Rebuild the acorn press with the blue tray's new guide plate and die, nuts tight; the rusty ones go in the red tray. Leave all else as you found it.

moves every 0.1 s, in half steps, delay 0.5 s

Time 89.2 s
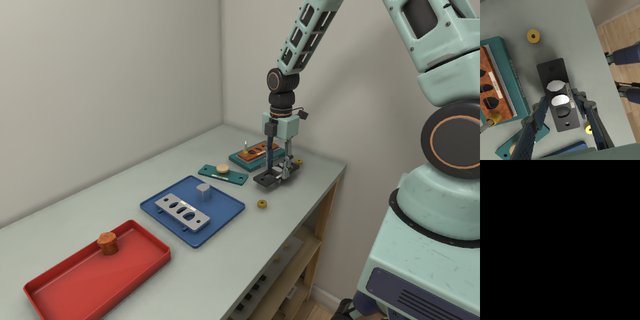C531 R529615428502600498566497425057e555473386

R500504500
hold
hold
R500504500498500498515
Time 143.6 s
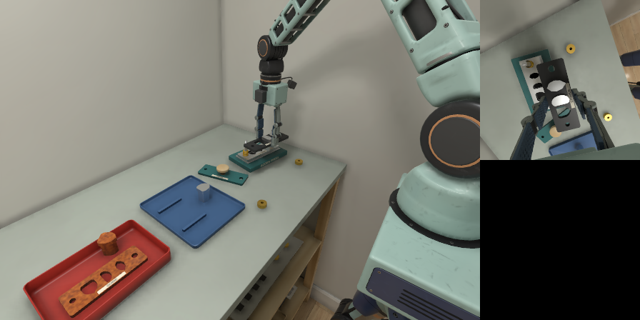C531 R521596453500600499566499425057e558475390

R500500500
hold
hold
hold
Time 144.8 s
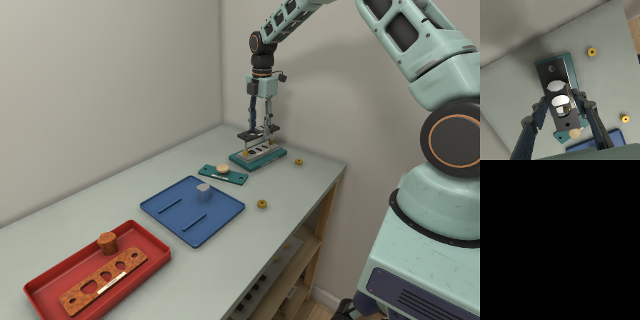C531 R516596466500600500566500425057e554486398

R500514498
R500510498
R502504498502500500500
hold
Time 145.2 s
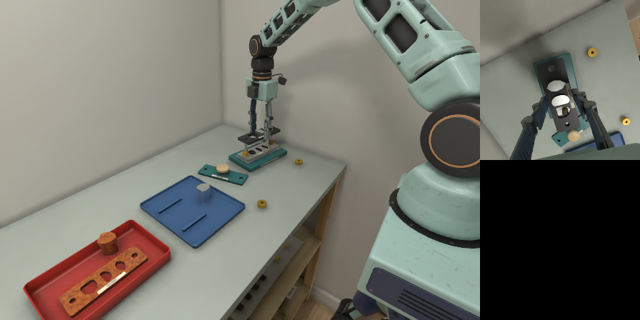C531 R517600466501600500567499426057e554487399

hold
R500500500
R500508500
R500510500
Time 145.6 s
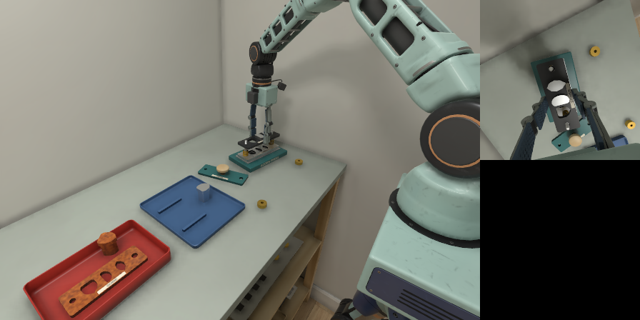C531 R517604466501600500566499425057e553489400

R500508500
R500506498
R500504498
hold
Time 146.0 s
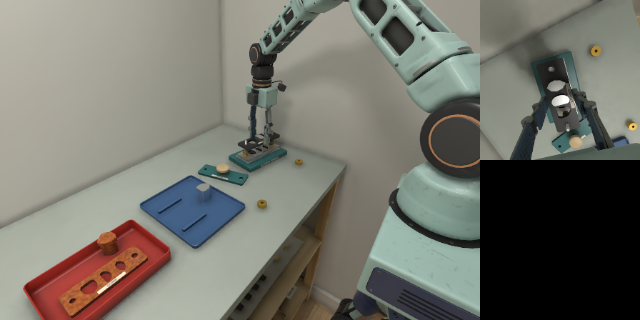C531 R517605466501600500566500425057e553489400

hold
R502502500500500500515
hold
hold
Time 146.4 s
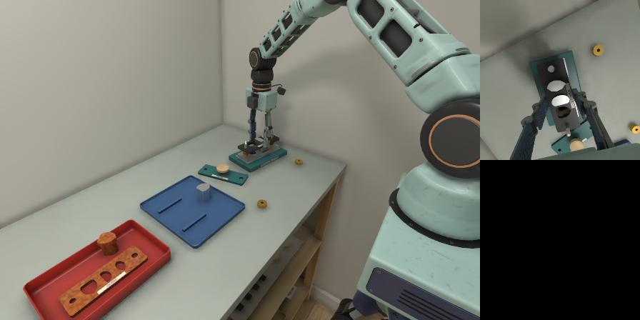C531 R517608466501600500567500425057e552490401

hold
hold
hold
R500484498
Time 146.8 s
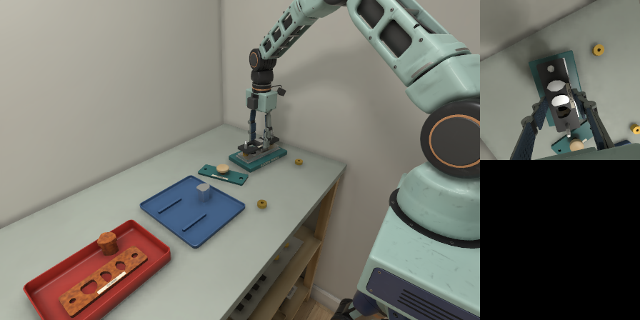C531 R517608466500600501567500425058e552490401

R498464498500500500480
R493444488500496500500e511470483
R483436475498488500500
R467450448498464500500
R450478425498440500500
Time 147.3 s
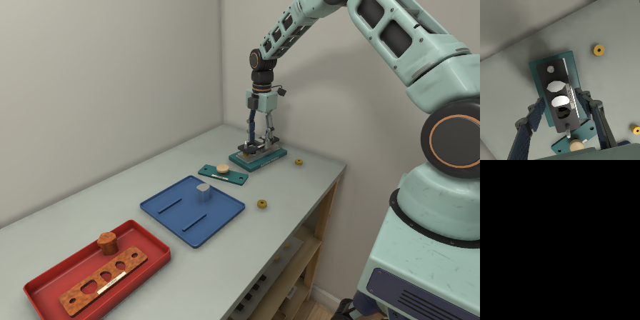C531 R517608466500600501567500425072e552490401

R443496415500430500500
R443502413500430500500
R443504411498434500500
R443504413498434500500
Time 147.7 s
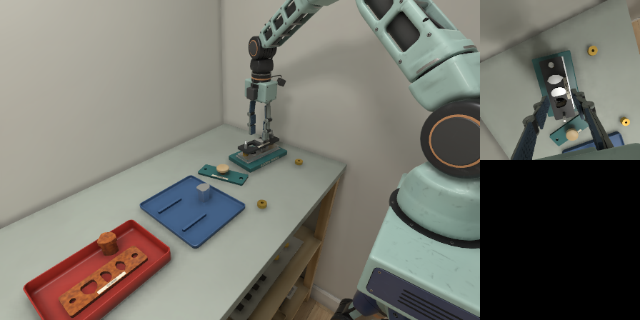C531 R515597463500600500570500428052e554484397

R441504413498434500500e491490483
R443504411498434500500
R443504413498434500500
R441504413498434500500
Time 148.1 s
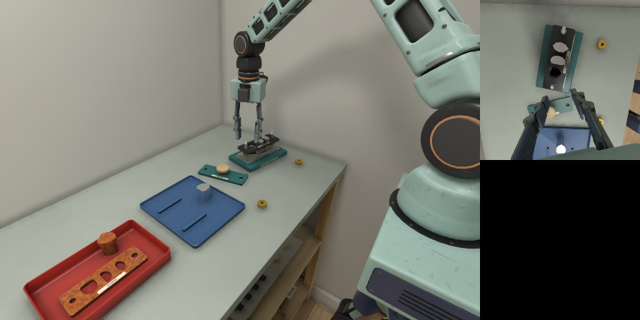C531 R504595446500600501595500470052e552477390

R443506413498434502500
R445512415498434502500
R456530431500448500500
R469546452500464500500
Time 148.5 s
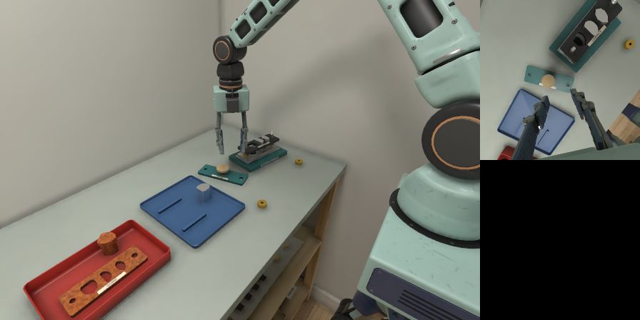C531 R491596426501600501598499519052e550475385

R483546473498480500500
R494534492
R498518500
hold
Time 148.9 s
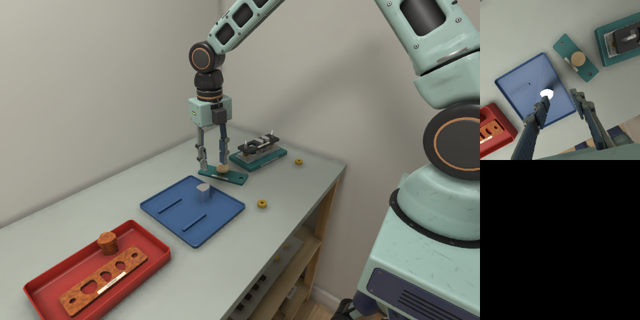C531 R479597407500600500576500565052e544475382

hold
hold
hold
R498494508
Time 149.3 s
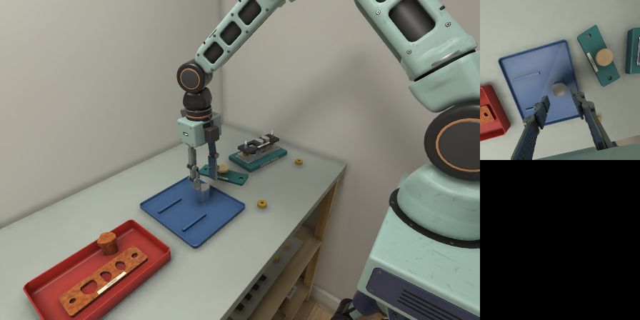C531 R474606400501600500563499577052e538479383

R495490514
R493500516
R495510512500498500500
R498510508
hold
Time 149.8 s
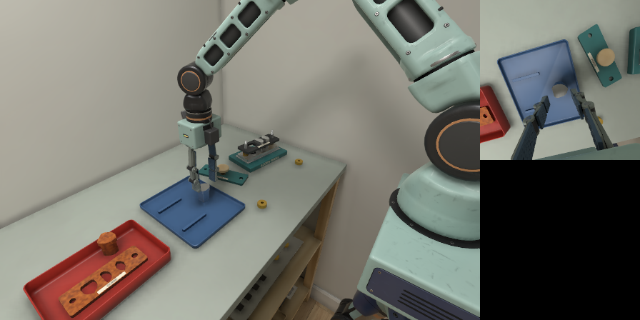C531 R474607400501600500564500577052e538480383

hold
hold
hold
hold
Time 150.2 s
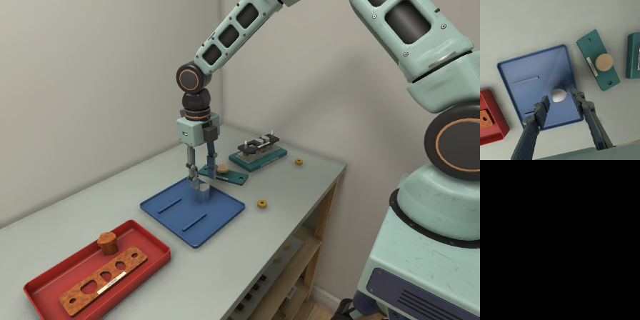C531 R473607403501600500563500577052e538481384

hold
R498510496e500506506
R496520494
R498526496
R498520500500500502500
R500512500
hold
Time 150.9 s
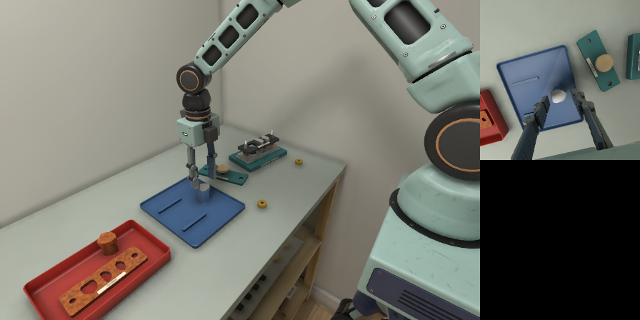C531 R473607403500600500563500577052e538481384

R500500500
R500498500500500500479
hold
R500500500
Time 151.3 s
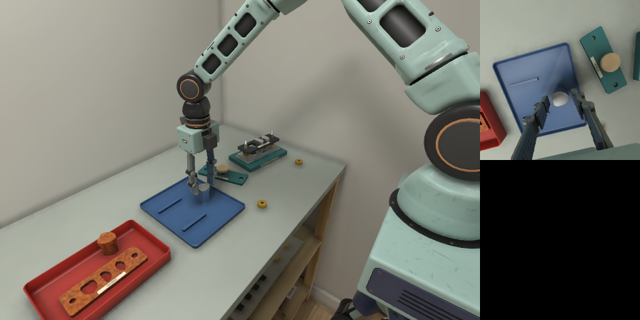C531 R472612402500600500563500577052e536484386

hold
hold
hold
R500500500500500500493
hold
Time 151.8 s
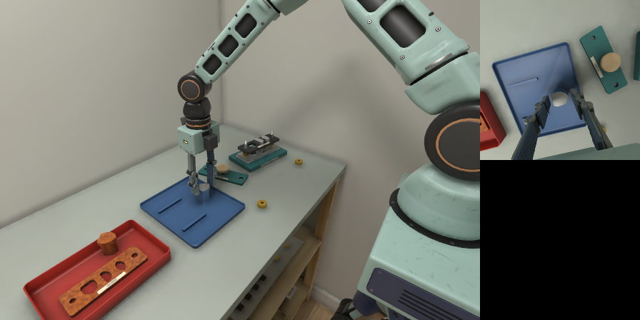C531 R472612402500600500563500577045e536484386

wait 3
R500486500
R502468504500502500500
R509446515500510500500
R518434529500520500500
R533440550500542500500
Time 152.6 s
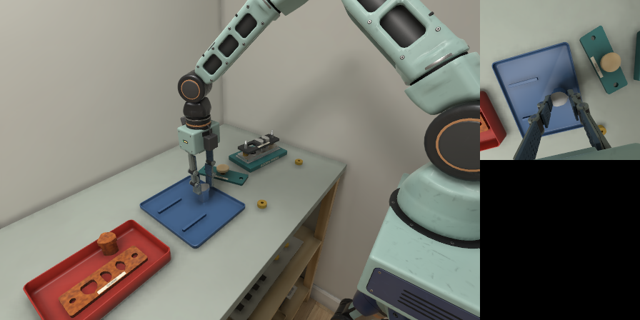C531 R472612402500600500563500577038e537484386

R546456569500564500500
R554466581500572498500
R554470581500570498500e528492510
R552472579500568500500
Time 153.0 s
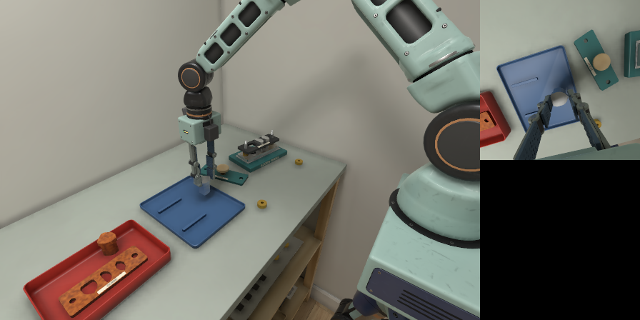C531 R474604404500600500567500574038e539481385

R554470583502572500500
R554470581502570498500
R554472581500568498500
R554472581500570500500
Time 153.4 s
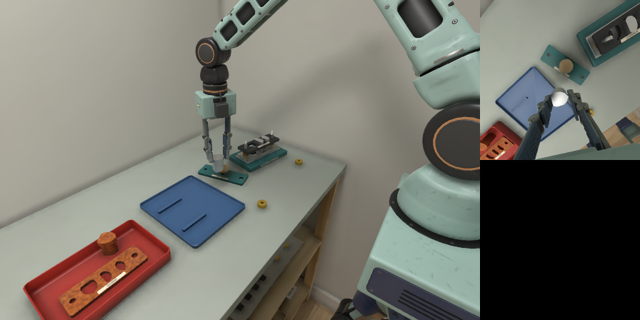C531 R484595420500600499593500536038e546475384

R554472581502570500500
R550482577502572498500
R546496571500570498500
R533528550500544498500e504528530
